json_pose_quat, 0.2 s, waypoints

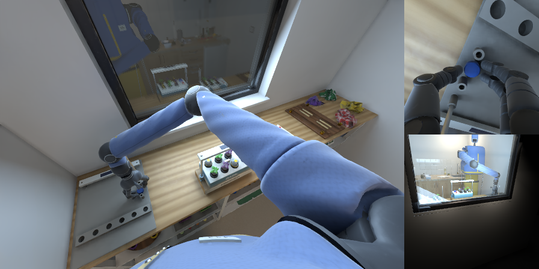R 533 280 41, -1 0 -100, -59 81 1, 37, tips 0 -30 176, 15 29 178, -15 30 178. Base. Camera 136 -17 885, 66 -14 -74, -21 -98 0
{"arm": {"position": [0.533, 0.280, 0.041], "rotation": [0.006, 0.310, -0.951, -0.001], "gripper": 0.037, "thumb": [0.000, -0.030, 0.176], "index": [0.015, 0.029, 0.178], "middle": [-0.015, 0.030, 0.178]}, "base": [0.000, 0.000, 0.000]}

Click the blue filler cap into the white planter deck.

{"arm": {"position": [0.533, 0.280, 0.040], "rotation": [0.005, 0.310, -0.951, -0.001], "gripper": 0.029, "thumb": [0.000, -0.025, 0.176], "index": [0.015, 0.024, 0.178], "middle": [-0.015, 0.025, 0.178]}}
